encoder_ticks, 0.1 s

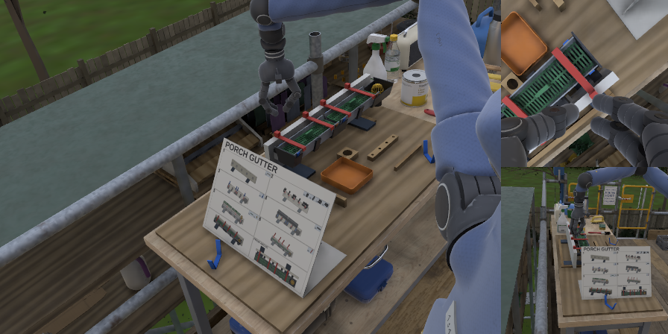R joints 5 118 -23 86 -75 29 78, 473 -924 265, -1 1 -100, 100 9 -1, 14, tips 0 -18 174, 15 19 176, -15 19 176. Torso joints 691. Base. Camera 348 389 1050, 15 -78 -61, -99 -9 -13
2104,3393,1785,3029,1195,2383,2934,14,0,-18,174,15,19,176,-15,19,176,691,0,0,2048

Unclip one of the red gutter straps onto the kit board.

2055,3398,1771,3033,1274,2390,2969,12,0,-23,177,15,22,178,-15,22,178,692,0,0,2048
